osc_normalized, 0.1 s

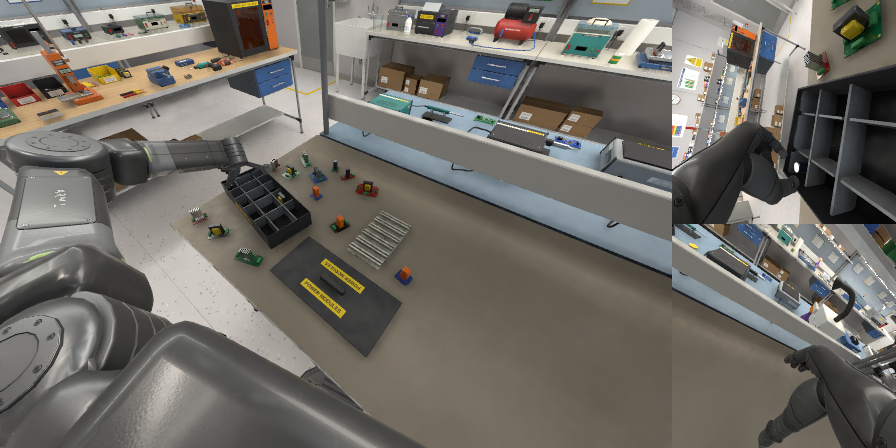R 381 -416 1175, 0 0 -100, 88 -48 0, 96, tips 15 -12 123, 21 106 124, 4 106 125, -13 107 122, -28 104 102. L 493 628 922, -22 46 -86, -86 -51 -6, 18, tips 16 -24 125, 15 -70 125, 7 -44 66, -10 -42 59, -22 -41 54. Base. Head 23 49. Camera 70 32 1422, 59 26 -76, 40 -92 -1

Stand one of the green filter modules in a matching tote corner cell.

[-0.003, 0.002, 0.002, 0.000, 0.000, 0.000, -1.00, 0.000, 0.000, 0.000, 0.000, 0.000, 0.000, 0.000, 0.000, 0.000, 0.000, 0.000, 0.000, 0.000, 0.000, 0.000, 0.062, -0.074, 0.034, -0.050, -0.041, 0.028, 0.47, 0.000, 0.000, 0.000, 0.004, 0.012, 0.001, -0.003, -0.004, 0.015, 0.000, 0.010, 0.013, 0.000, 0.000, 0.000, 0.000, 0.000, 0.000, 0.000, 0.000]
